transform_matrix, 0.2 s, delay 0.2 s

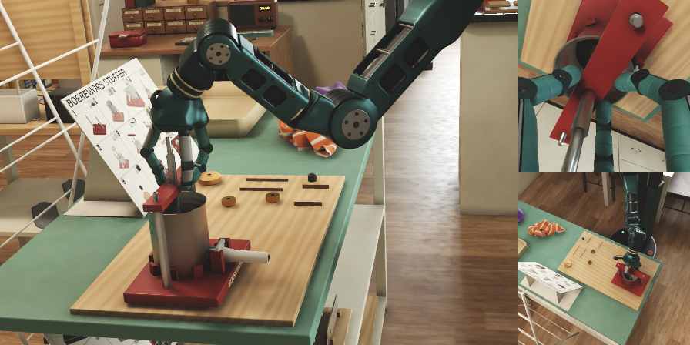R 470 370 191, 5 4 -100, -97 -25 -6, 36, tips 0 -35 153, 19 11 150, -19 11 150. Base. Camera -261 1348 629, 48 -81 -34, -87 -48 -8
matrix: 0.254 -0.966 0.049 0.470 -0.967 -0.252 0.038 0.370 -0.024 -0.057 -0.998 0.191; gripper: 0.036; thumb: 0.000 -0.035 0.153; index: 0.019 0.011 0.150; middle: -0.019 0.011 0.150
base: 0.000 0.000 0.000

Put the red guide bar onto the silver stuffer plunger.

matrix: 0.254 -0.966 0.048 0.473 -0.967 -0.252 0.038 0.370 -0.024 -0.056 -0.998 0.191; gripper: 0.062; thumb: 0.000 -0.041 0.153; index: 0.033 0.018 0.152; middle: -0.034 0.020 0.152
